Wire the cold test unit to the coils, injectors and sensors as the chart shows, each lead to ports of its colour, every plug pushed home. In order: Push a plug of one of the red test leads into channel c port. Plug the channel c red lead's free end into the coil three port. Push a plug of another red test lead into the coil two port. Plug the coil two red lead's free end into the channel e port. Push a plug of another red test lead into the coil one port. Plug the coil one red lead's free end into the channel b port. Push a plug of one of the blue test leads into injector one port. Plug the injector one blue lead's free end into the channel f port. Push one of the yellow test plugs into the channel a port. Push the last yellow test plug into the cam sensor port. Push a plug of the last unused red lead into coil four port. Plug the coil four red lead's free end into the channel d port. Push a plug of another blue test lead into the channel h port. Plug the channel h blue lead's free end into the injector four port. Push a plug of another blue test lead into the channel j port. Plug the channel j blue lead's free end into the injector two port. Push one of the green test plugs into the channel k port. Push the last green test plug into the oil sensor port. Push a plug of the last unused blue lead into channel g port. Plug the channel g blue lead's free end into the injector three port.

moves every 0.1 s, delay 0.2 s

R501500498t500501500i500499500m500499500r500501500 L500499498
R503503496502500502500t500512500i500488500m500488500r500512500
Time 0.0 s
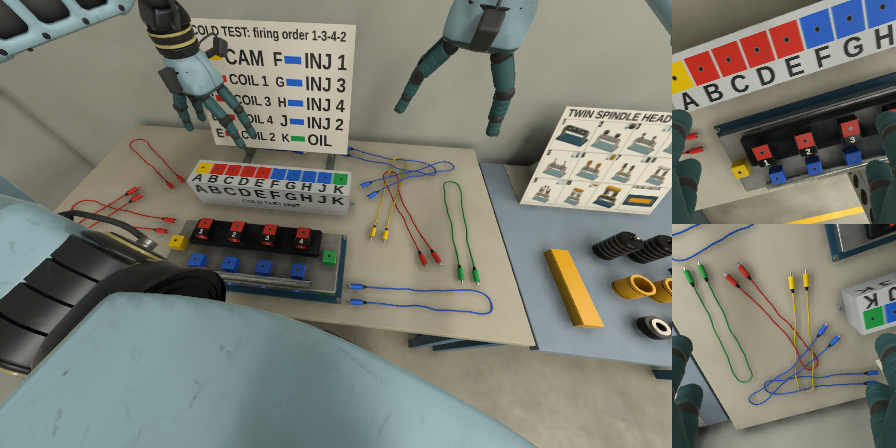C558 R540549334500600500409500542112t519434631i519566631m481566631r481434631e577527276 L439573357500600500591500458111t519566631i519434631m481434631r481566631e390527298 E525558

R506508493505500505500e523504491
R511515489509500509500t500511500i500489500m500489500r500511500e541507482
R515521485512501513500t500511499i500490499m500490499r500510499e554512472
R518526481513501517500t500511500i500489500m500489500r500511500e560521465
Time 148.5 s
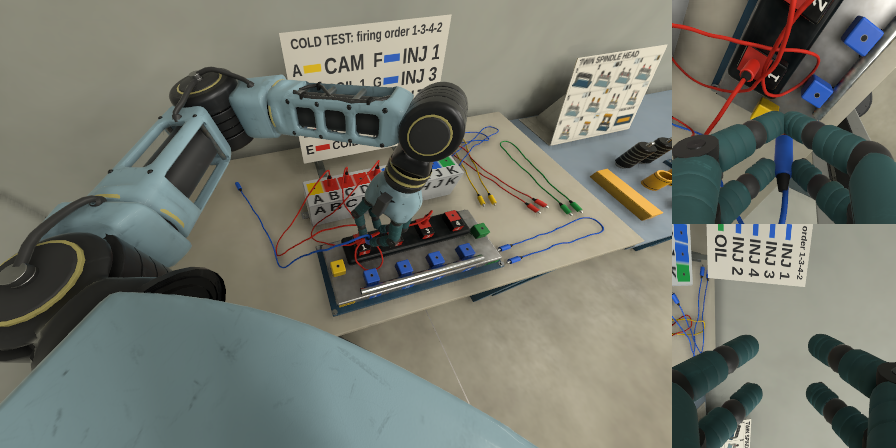C558 R611540310467521592485403517030t519477631i519523631m481523631r481477631e614546187 L519600304481597487571504430000t519505630i519494630m481488631r481512631e456550334 E525558

L503521493
hold
hold
hold
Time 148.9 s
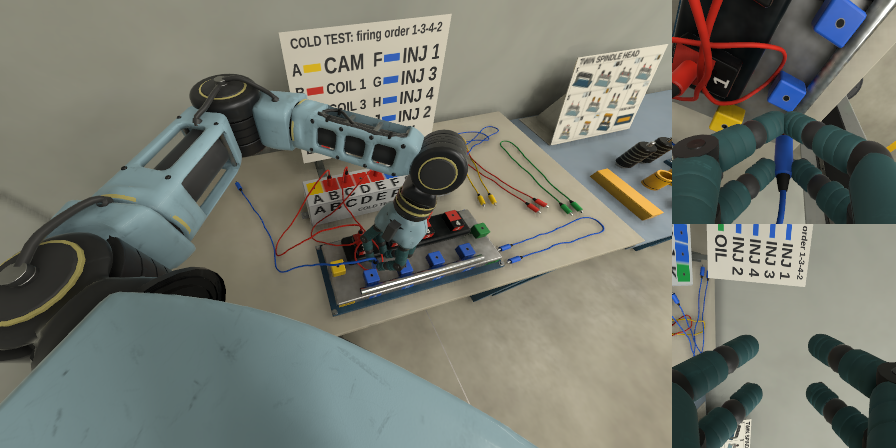C558 R611540310467521592485403517030t519477631i519523631m481523631r481477631e614546187 L521608300480596481571501429000t519505630i519494630m481488631r481512631e459553334 E525558

hold
L499507500500498501500t500488494i500519489m500524488r500477488
L498515500500495501500t500479487i500530478m500536476r500465477
L498521500501493502500t500475482i500537469m500542467r500459468
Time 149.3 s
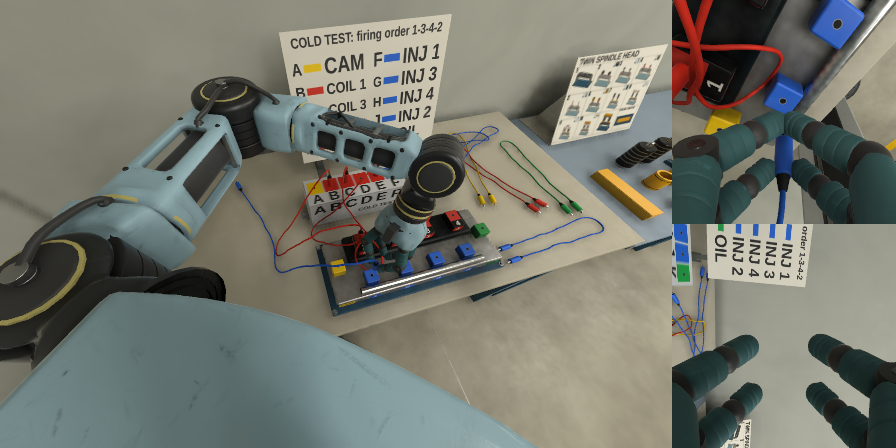C558 R611540310467521592485403517030t519477631i519523631m481523631r481477631e614546187 L521609300480596481571500430000t519505630i519494630m481488631r481512631e459553334 E525558

L498522501501492501500t500475482m500542467r500458468
L498519500501494501500m500542467
L498515500t500476483
L499511499
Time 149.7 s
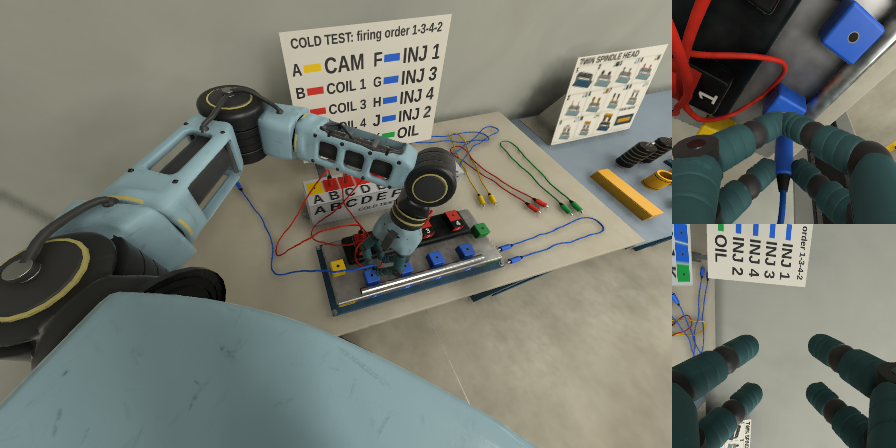C558 R611540310467521592485403517030t519477631i519523631m481523631r481477631e614546187 L521616301480596480576502436000t519504629i519495630m481488631r481511631e459556334 E525558

L499508499
hold
hold
hold
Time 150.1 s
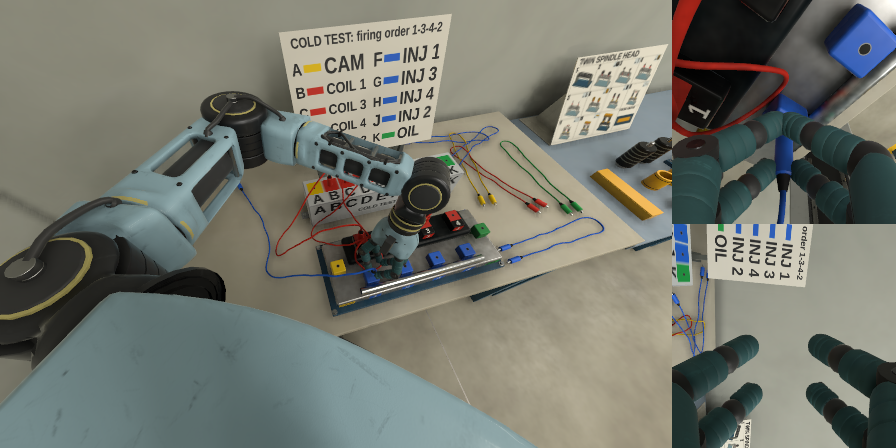C558 R611540310467521592485403517030t519477631i519523631m481523631r481477631e614546187 L521619301480596480577503436000t519504629i519495630m481488631r481511631e459558333 E525558

hold
L499502500
L500504501
L500507501
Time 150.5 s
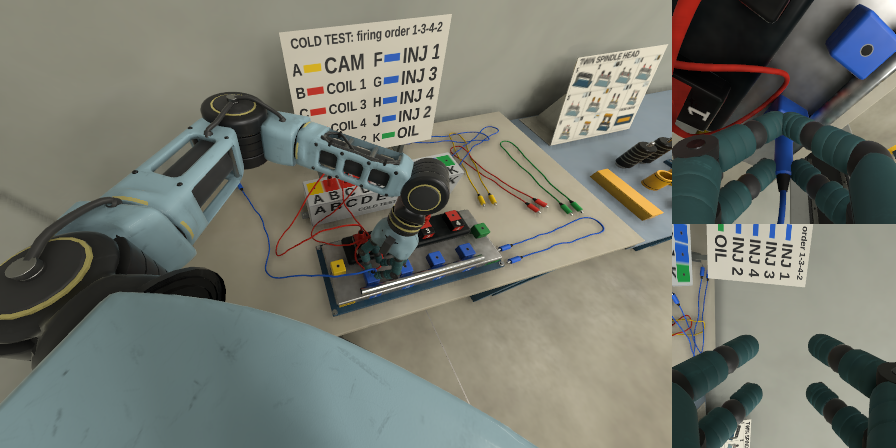C558 R611540310467521592485403517030t519477631i519523631m481523631r481477631e614546187 L521619301480596480577503436000t519504629i519495630m481488631r481511631e459558333 E525558

L500509501
L500511501
L499513501r500459468
L499512500
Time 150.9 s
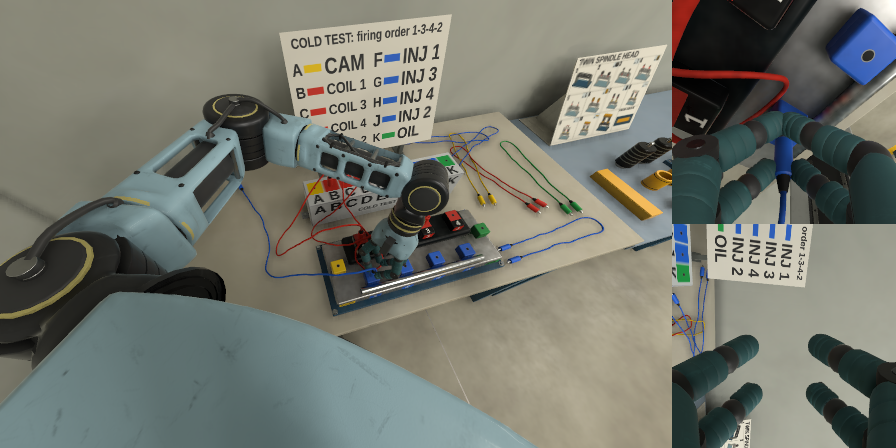C558 R611540311467521592485403517030t519477631i519523631m481523631r481477631e614546187 L522621302480596480577503436000t519504629i519495630m481489631r481511631e460559334 E525558

hold
hold
hold
L499501500
L499496500
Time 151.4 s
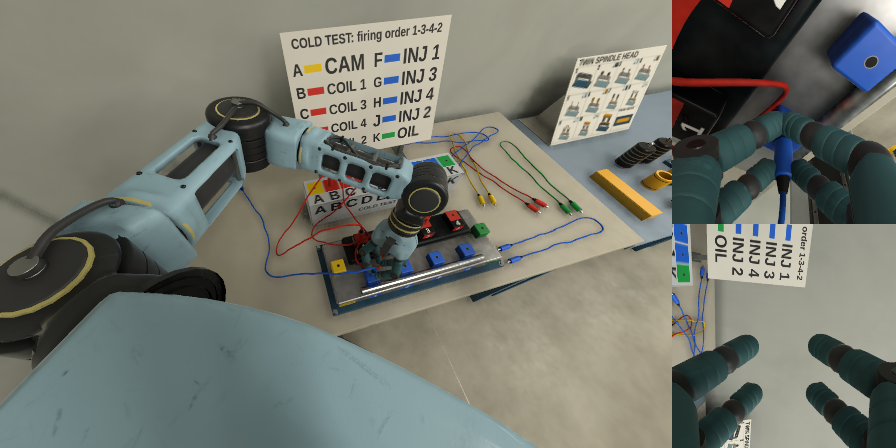C558 R611540311467521592485403517030t519477631i519523631m481523631r481477631e615546187 L522622302479596479577503436000t519504629i519495630m481488631r481511631e460560334 E525558

L498495500
hold
hold
hold
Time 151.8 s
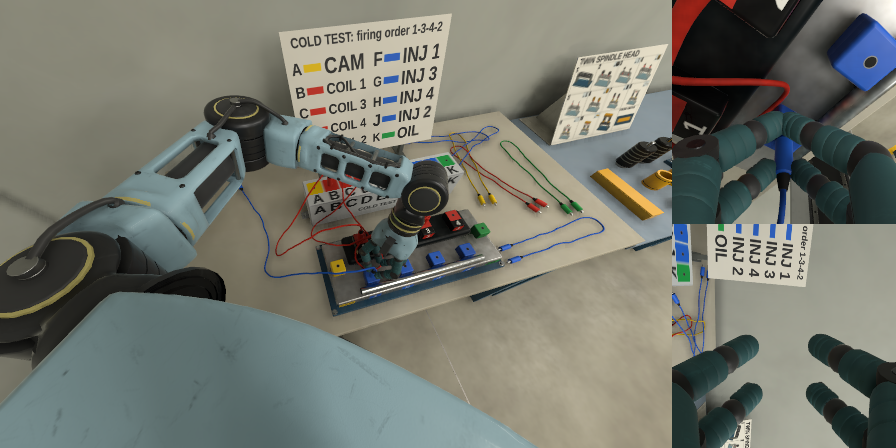C558 R611539310467521592485403517030t519477631i519523631m481523631r481477631e614546186 L521621301480596480577503436000t519504629i519495630m481488631r481511631e459559333 E525558

L499497499t500479486i500533473m500539471r500462472
Lt500494495i500516489m500522487r500479488
Lt500512501i500492499m500498498r500502498
Lt500518502i500482502m500489500r500512500
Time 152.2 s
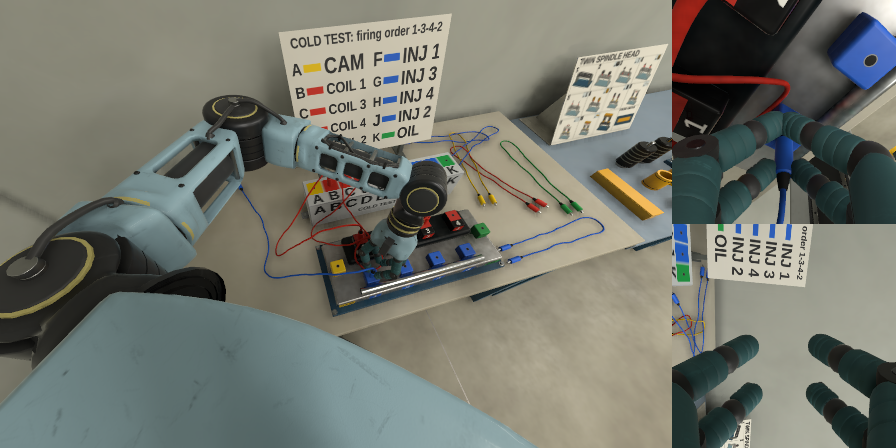C558 R611539310467521592485403517030t519477631i519523631m481523631r481477631e614546186 L521621301480596480577503436000t519505629i519495629m481488631r481512631e459559333 E525558

Lm500488500r500513500
Lm500489501
Lm500495501r500504501
Lm500499500
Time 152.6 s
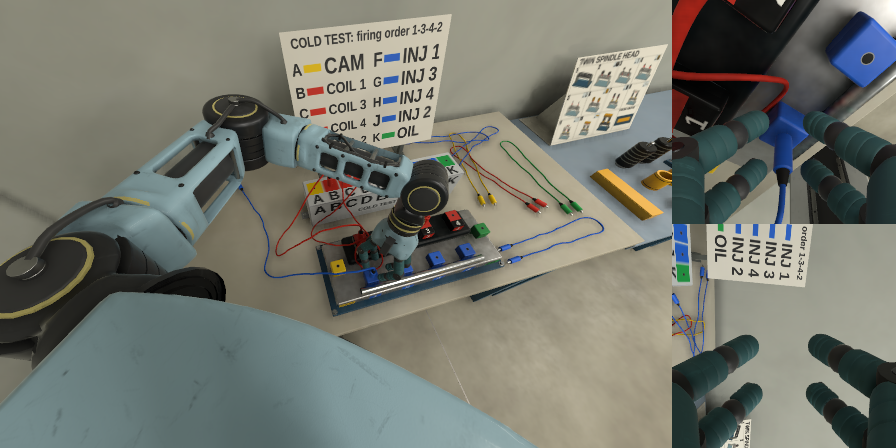C558 R611539310467521592485403517030t519477631i519523631m481523631r481477631e614546187 L521620301480596480577503436026t519522631i519479631m481477631r481523631e459559333 E525558

L502493503i500499500m500501500r500499500
L509482510
L515471516
L519465519
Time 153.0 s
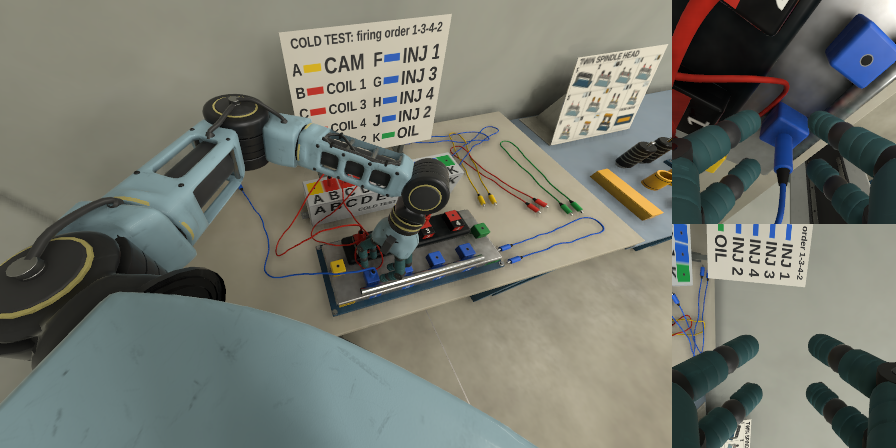C558 R611540310467521592485403517030t519477631i519523631m481523631r481477631e614546187 L522618302480596480577503436029t519523631i519477631m481476631r481523631e460558333 E525558

L519463520
L519463520
L517463518e515481496
L514464515e515476495
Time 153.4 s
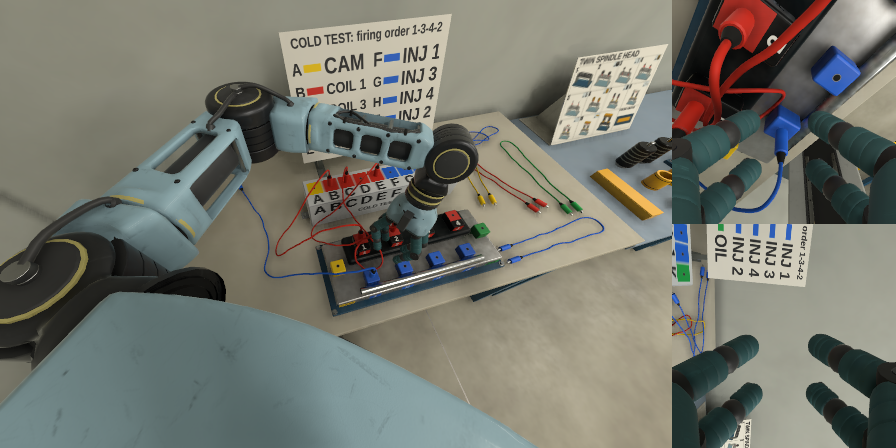C558 R611540310467521592485403517030t519477631i519523631m481523631r481477631e614546187 L529607309480596480577503436029t519523631i519477631m481477631r481523631e464553332 E525558

L511464512e512472495
L510464510e510471494
L508469508e509474494
Le505484496
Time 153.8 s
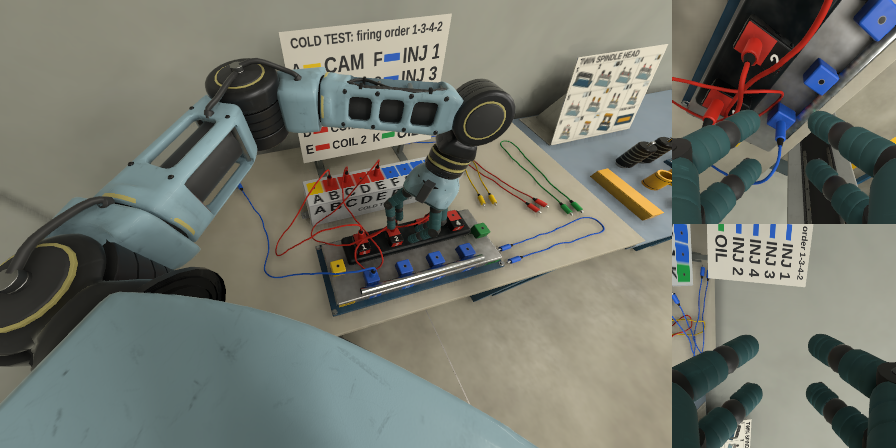C558 R611540310467521592485403517030t519477631i519523631m481523631r481477631e614546187 L534594314480596480577503436029t519523631i519477631m481477631r481523631e468544331 E525558

hold
hold
L498499500
hold
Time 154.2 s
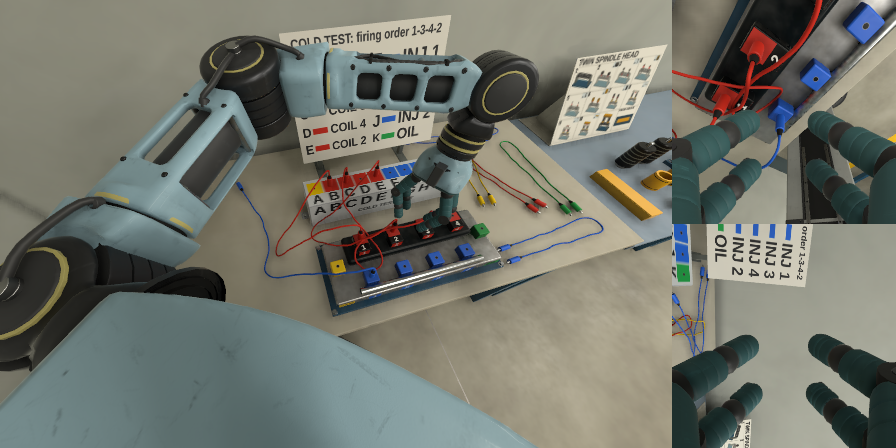C558 R611540310467521592485403517030t519477631i519523631m481523631r481477631e614546186 L535590315480596480577503436029t519523631i519477631m481477631r481523631e470540330 E525558

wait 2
B501497500
B506490500
B512479500
B517468500
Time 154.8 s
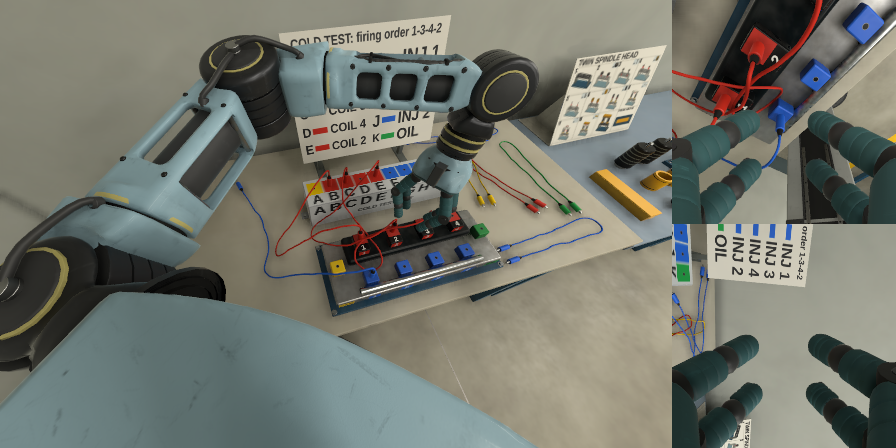C558 R611540310467521592484403517030t519477631i519523631m481523631r481477631e615546187 L536590316481596480577502436029t519523631i519477631m481477631r481523631e471540330 E525558

B522458500
B526451499
B528447499
B529446500
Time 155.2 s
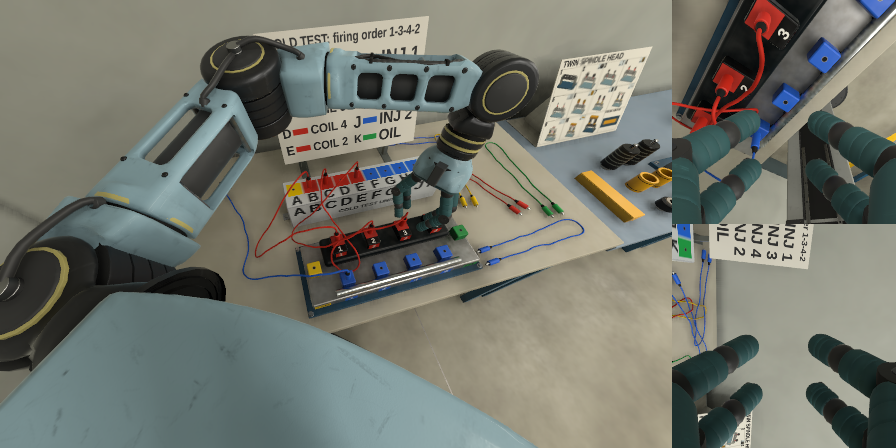C558 R611540311467521592485403517030t519477631i519523631m481523631r481477631e615546187 L536590316480596480577503436029t519523631i519477631m481477631r481523631e470540330 E525558

B529447500
B528450500
B524455500
B520463500
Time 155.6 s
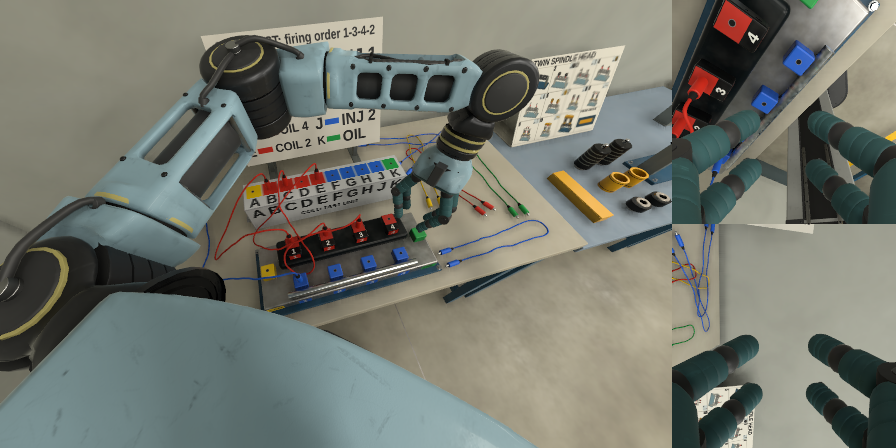C558 R611540310467521592485403517030t519477631i519523631m481523631r481477631e613546187 L535590315480596480577503436029t519523631i519477631m481477631r481523631e469540330 E525558

B515472500
B509483500
hold
hold
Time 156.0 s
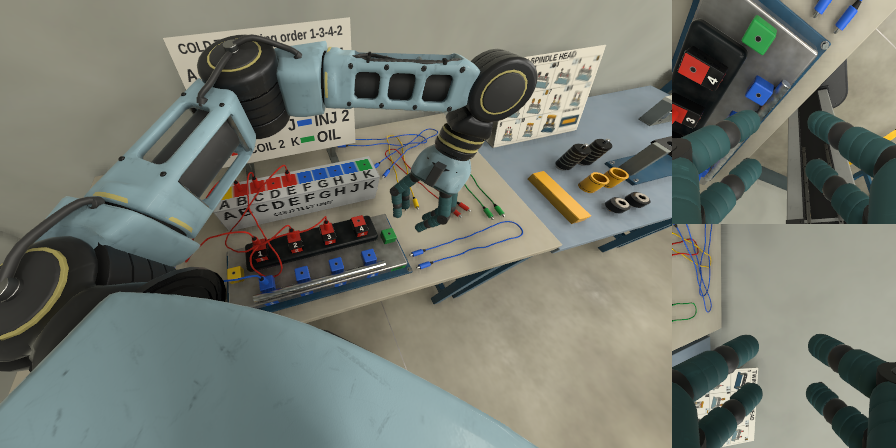C558 R610540310467521592485403517030t519477631i519523631m481523631r481477631e612546186 L534590315480596480577503436029t519523631i519477631m481477631r481523631e467540330 E525558

hold
hold
hold
hold
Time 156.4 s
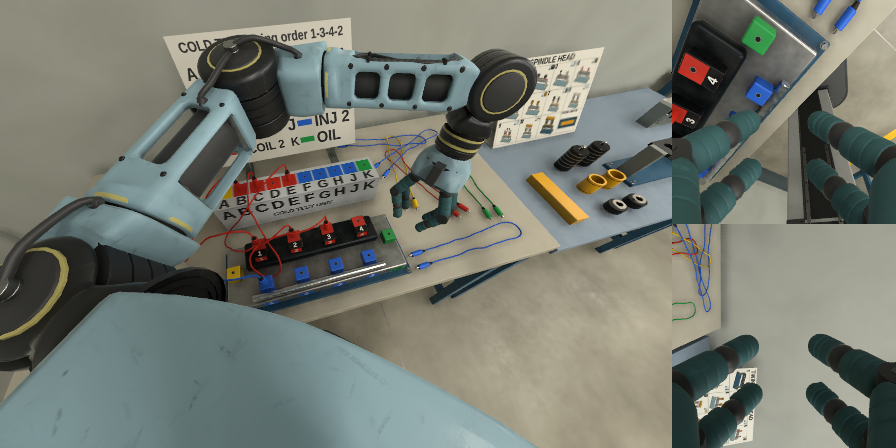C558 R611540310467521592484403517030t519477631i519523631m481523631r481477631e615546186 L536590315480596480577502436029t519523631i519477631m481477631r481523631e470540330 E525558

hold
hold
hold
hold
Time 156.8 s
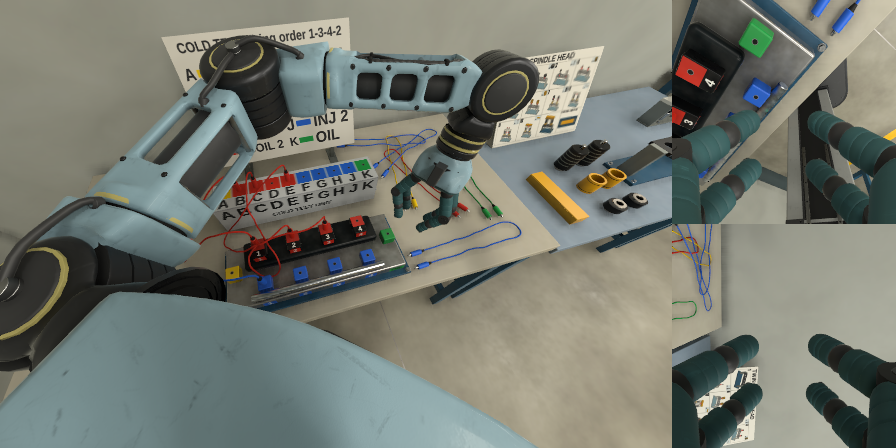C558 R611540310467521592485403517030t519477631i519523631m481523631r481477631e614546186 L535590315480596480577503436029t519523631i519477631m481477631r481523631e469540330 E525558

hold
L493496504501501502500e499492499
L484492509503503505500e496482498
L471490517507505509500e491472497
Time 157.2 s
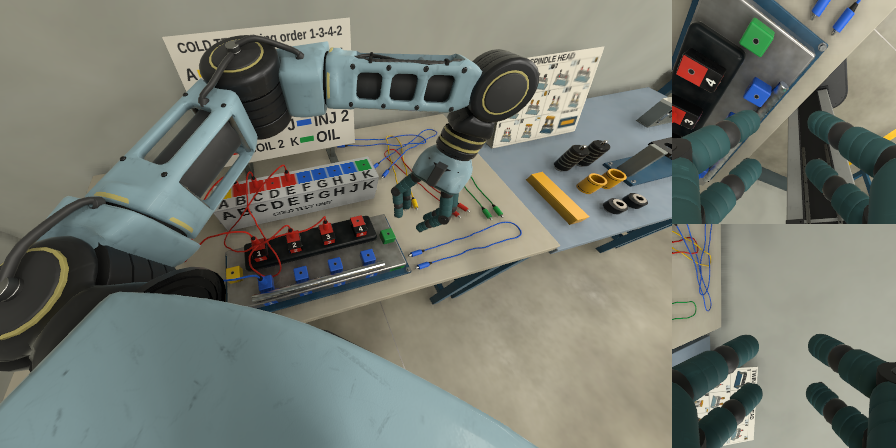C558 R611540310467521592485403517030t519477631i519523631m481523631r481477631e614546186 L535590316480596480577503436029t519523631i519477631m481477631r481523631e469540330 E525558

L461491524510507511500e486467496
L451494530513507513500e480464495
L445496534515507513500e474464494
L440497535516506512500e469469495
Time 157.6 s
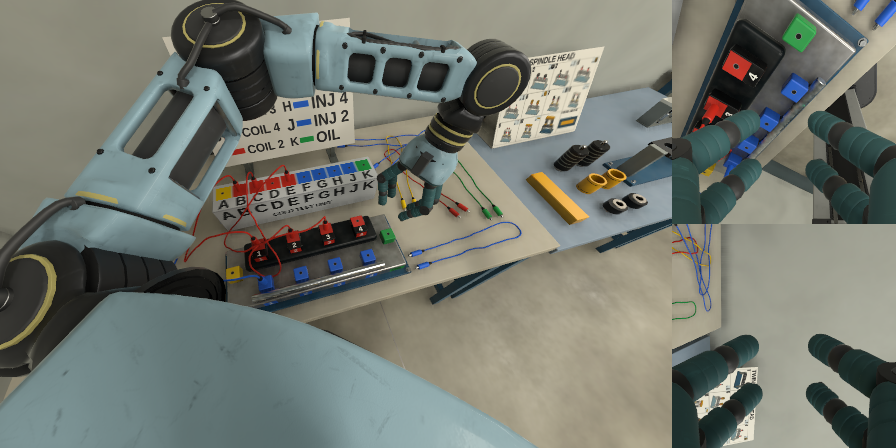C558 R611540310467521592485403517030t519477631i519523631m481523631r481477631e614546186 L521587325466594494570521432029t519523631i519477631m481477631r481523631e465530329 E525558

L438498535517506510500
L437499534518504507500
L437499533518503505500
L437499532519502503500e448492496
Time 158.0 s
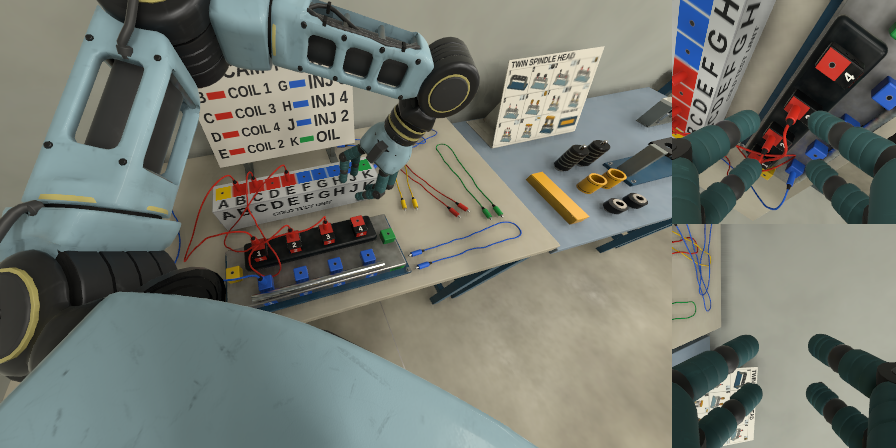C558 R611540310467521592485403517030t519477631i519523631m481523631r481477631e614546186 L501587337457589514563541434029t519523631i519477631m481477631r481523631e452521328 E525558

L437498531519501501500e445493492
L436498530519499499500e440501490
L435499530519498498500e436512489
L434499529519497497500e432517484
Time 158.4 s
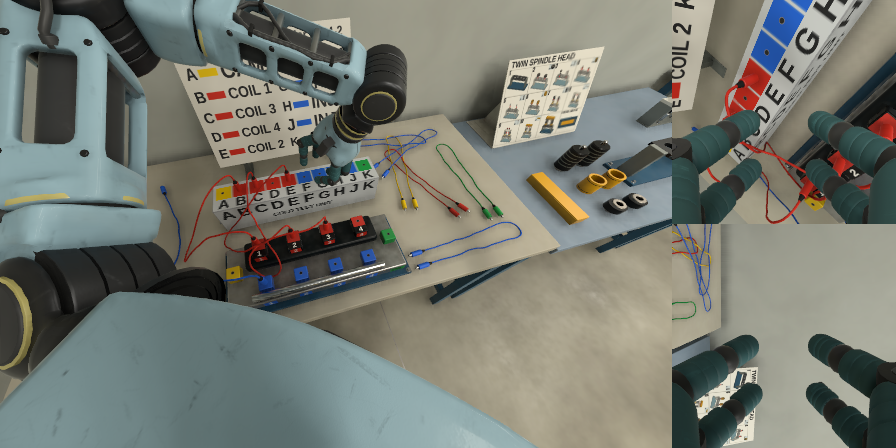C558 R611540310467521592485403517030t519477631i519523631m481523631r481477631e614546186 L483586347457585531563553443029t519523631i519477631m481477631r481523631e433519326 E525558

L434499529518496496500e433523479
L434500527518495494500e431533473
L435500526518495493500e431549468
L434500524518494493500e436561462
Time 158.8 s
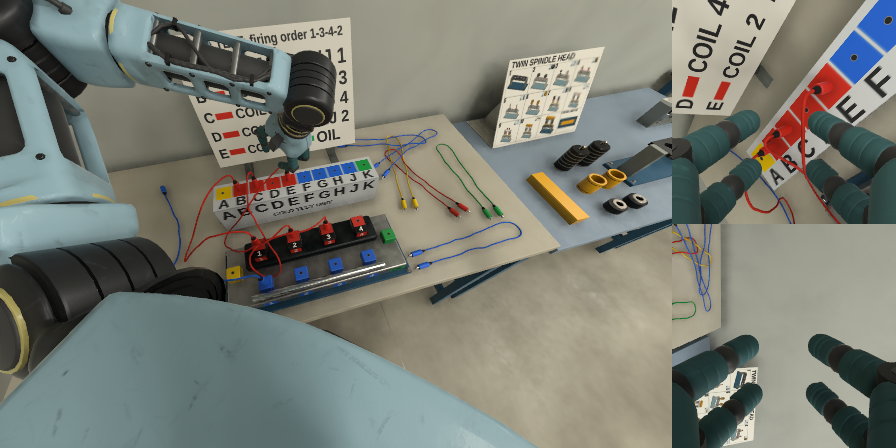C558 R611540310467521592485403517030t519477631i519523631m481523631r481477631e614546186 L462586358460579546568559457029t519523631i519477631m481477631r481523631e410526320 E525558

L432500523518492493500
L430501521518491492500
L429502519518490492500
L429504516518490491500
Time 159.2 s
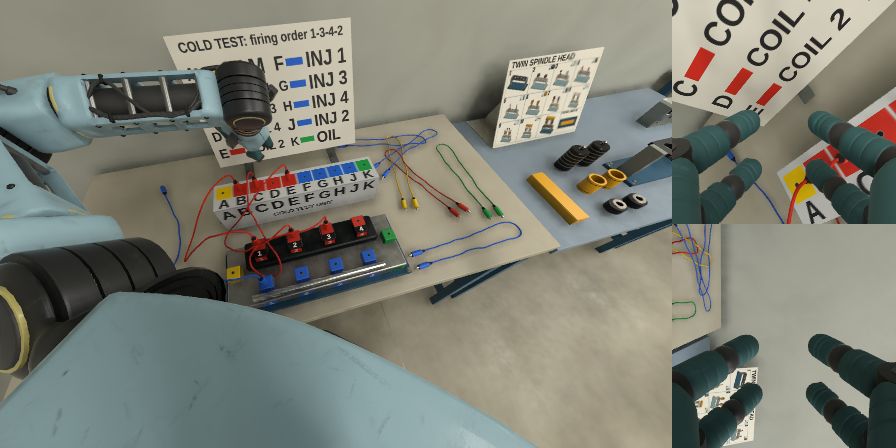C558 R611540310467521592485403517030t519477631i519523631m481523631r481477631e615546187 L440586367464573558577559474029t519523631i519477631m481477631r481523631e389547305 E525558

L429507512518489491500
L431514508517489491500
L433520506517488491500
L435528504517488490500
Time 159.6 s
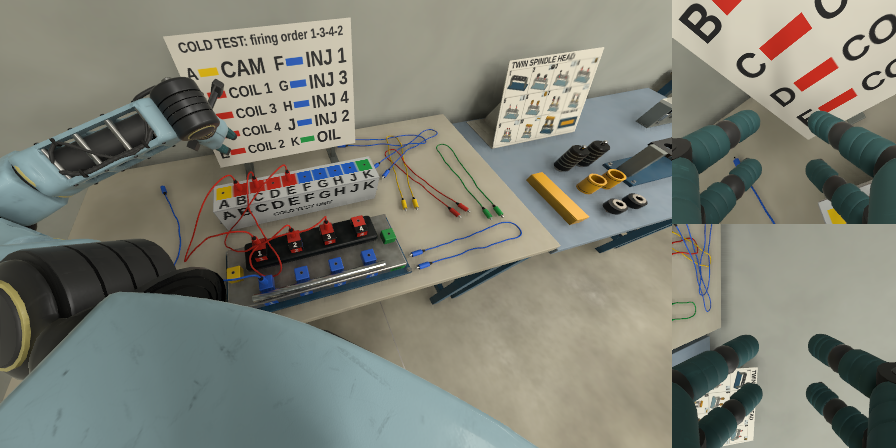C558 R611540311467521592485403517030t519477631i519523631m481523631r481477631e615546187 L418589372465565567585552494029t519523631i519477631m481477631r481523631e381564284 E525558

L437534503517487490500
L438538502517487490500
L440540501517487490500e509524463
L441541501518486489500e512527469
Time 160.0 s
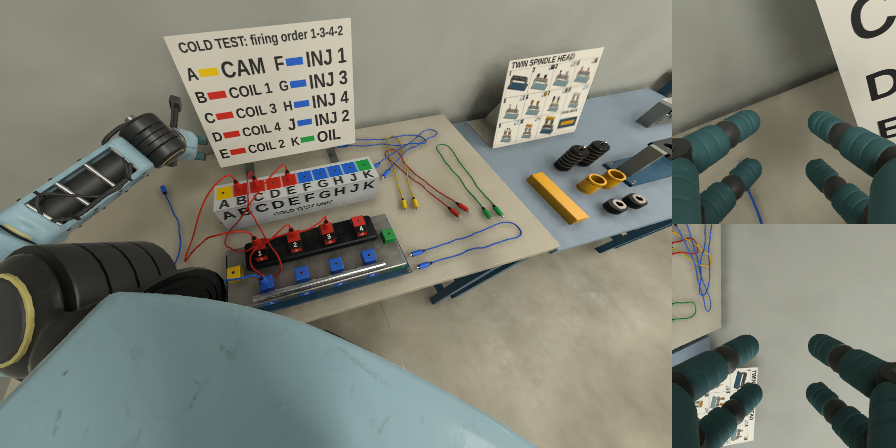C558 R611540311467521592485403517030t519477631i519523631m481523631r481477631e615546187 L394601375462555574591538518029t519523631i519477631m481477631r481523631e381572267 E525558

L442541501518486489500e515530477
L444540501518486489500e518533484
L446539501517485490500
L449538500516485490500
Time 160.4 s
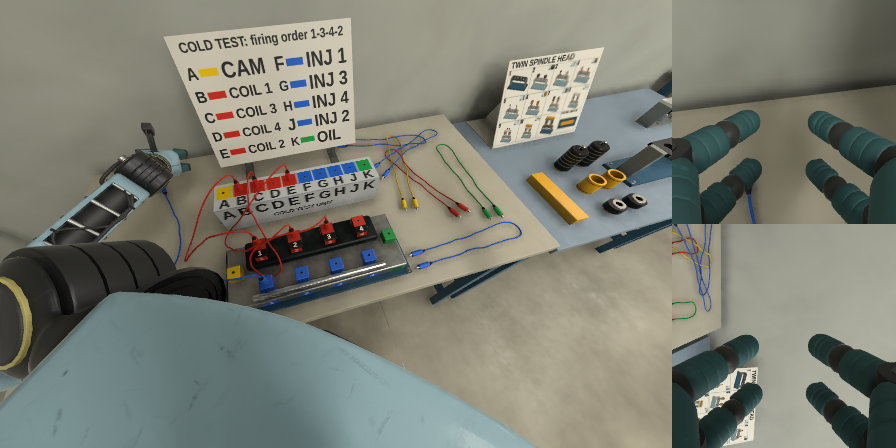C558 R611540311467521592485403517030t519477631i519523631m481523631r481477631e615546187 L377612376457547577590523537029t519523631i519477631m481477631r481523631e385581259 E525558

L453537500515486491500
L462534499513489493500
L472528499510491495500
L483518498506494497500
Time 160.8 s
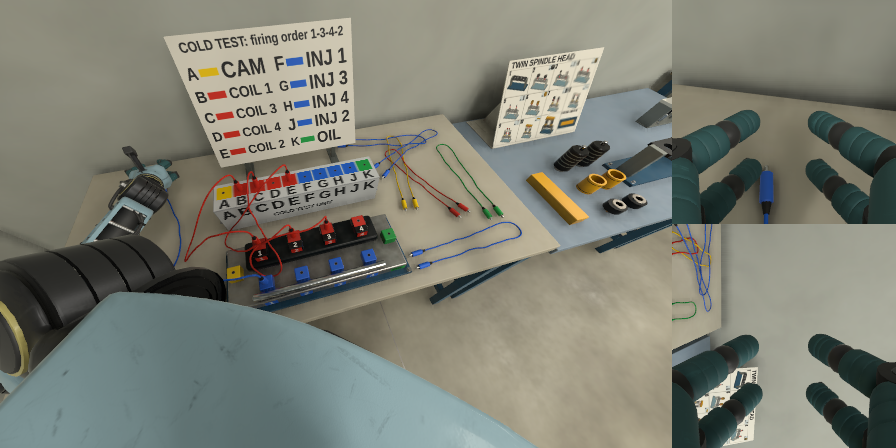C558 R611540311467521592485403517030t519477631i519523631m481523631r481477631e615546187 L361624377449538577585505553029t519523631i519477631m481477631r481523631e392593259 E525558

L492509498
hold
L499500499
hold
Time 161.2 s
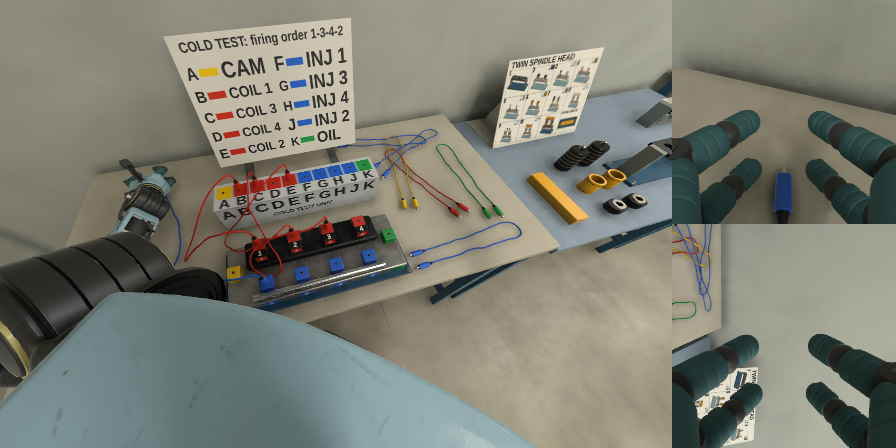C558 R611540311467521592485403517030t519477631i519523631m481523631r481477631e615546187 L357629377446536576582500557029t519523631i519477631m481477631r481523631e396597260 E525558

hold
L501507496499502499500t500496500i500505500m500505500r500495500
L503515493498504499500
L503521492t500500501i500502500m500502500r500499500e501500495
L503522494499502499500t500493498i500513496m500513496r500488496e501501498
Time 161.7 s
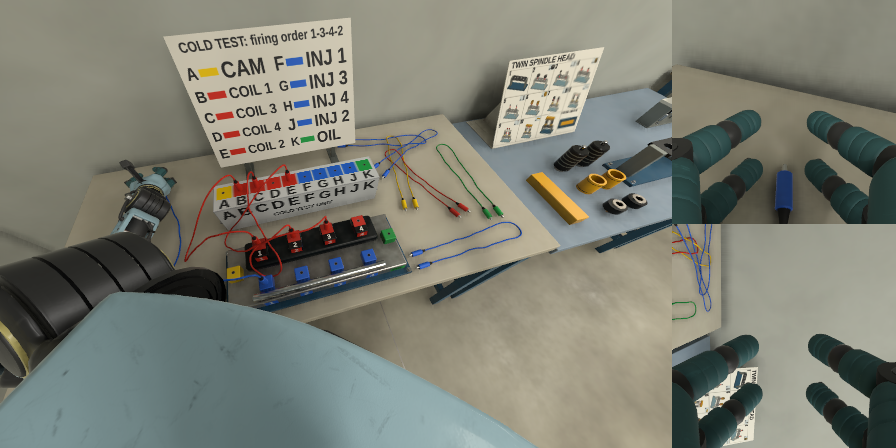C558 R611540311467521592485403517030t519477631i519523631m481523631r481477631e615546187 L358632376448537577583500555022t519519631i519481631m481480631r481520631e396597259 E525558

L502517496t500499500i500502500m500502500r500499500e501501500
L501511498t500491497i500513495m500513495r500487496e501501501
L500506499t500502501i500495501m500496501r500504502e500500501
Lt500502501
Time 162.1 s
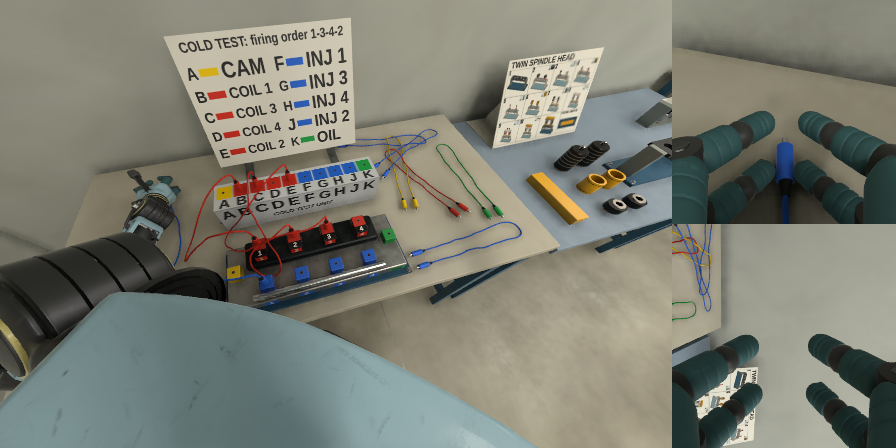C558 R611540311467521592485403517030t519477631i519523631m481523631r481477631e615546187 L358637375450538578584500554009t519514629i519489629m481487629r481513629e397598258 E525558

Lm500494502
hold
Li500499501r500503501
Lr500503501
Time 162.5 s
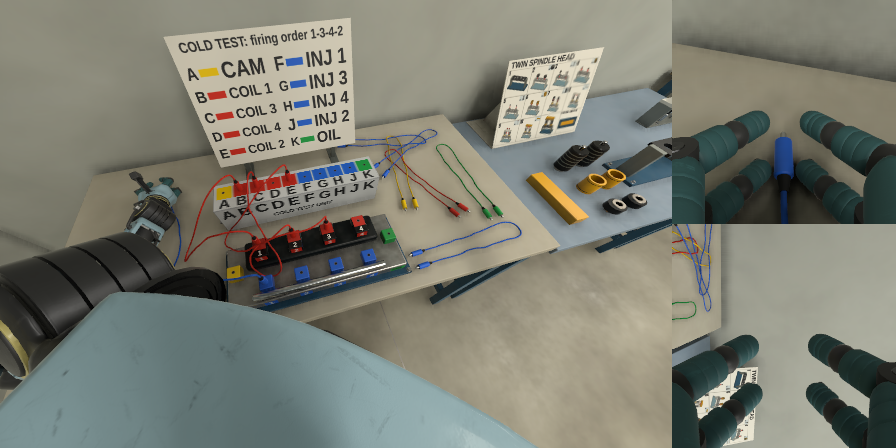C558 R611540311467521592485403517030t519477631i519523631m481523631r481477631e615546187 L358638375450538578584500554019t519518631i519482631m481483631r481517631e397598259 E525558

Lt500495500i500504500m500504500r500496500
Li500505500
Lt500495500i500505500m500505500r500495500
Lt500495500i500505500m500505500r500495500
Lt500495500i500505500m500505500r500495500
Lt500495500i500505500m500499500r500499500
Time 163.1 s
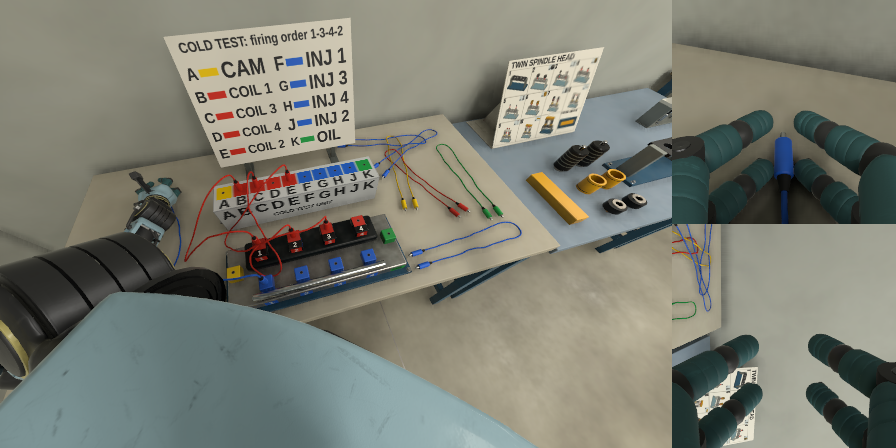C558 R611540311467521592485403517030t519477631i519523631m481523631r481477631e615546187 L358638375450538578584500554010t519513631i519487631m481486631r481514631e396598259 E525558

Lt500495500i500505500m500499499
Lt500495500i500505500
L499498499t500499499i500501499m500503499r500496498
L499495499t500497498i500506497m500509498r500491497
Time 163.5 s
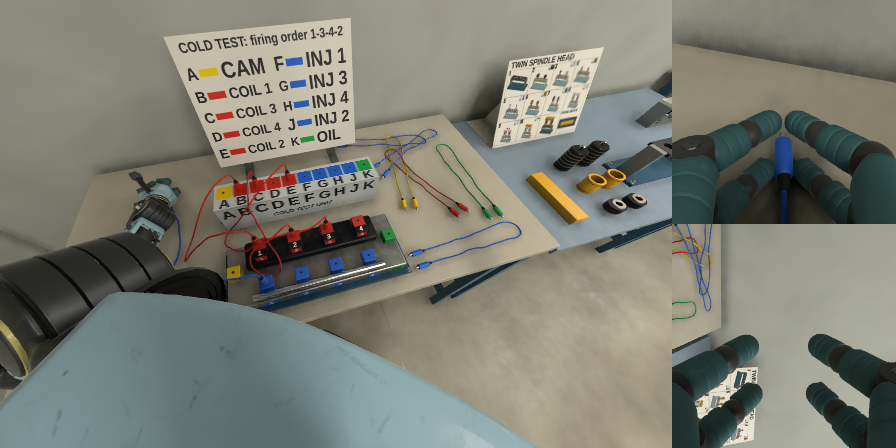C558 R611540311467521592485403517030t519477631i519523631m481523631r481477631e615546187 L358638375450538578584500554000t519507631i519492631m481485631r481514632e396598259 E525558

L499488500t500493496i500512494m500515495r500485494
L499480500t500490494i500516491m500519491r500481491
L500478500t500490495r500481491
Li500515492
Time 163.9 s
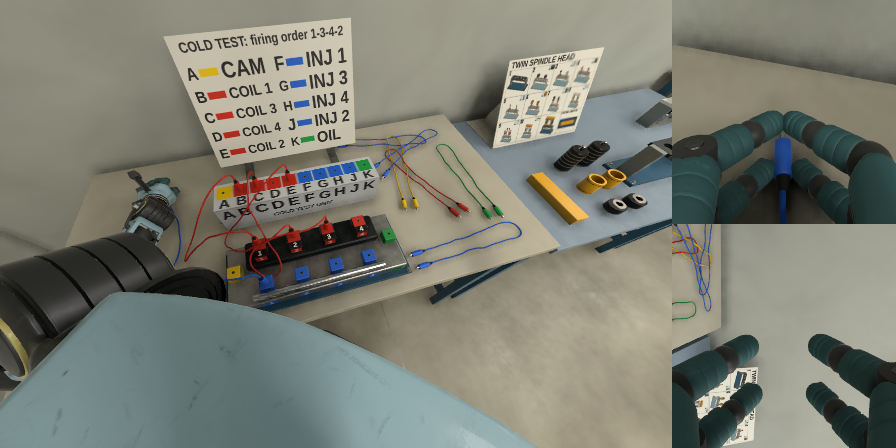C558 R611540311467521592485403517030t519477631i519523631m481523631r481477631e615546187 L358636374450538577584500555000t519505630i519494630m481487631r481512631e395596258 E525558

Lm500518492
L500498499
hold
hold
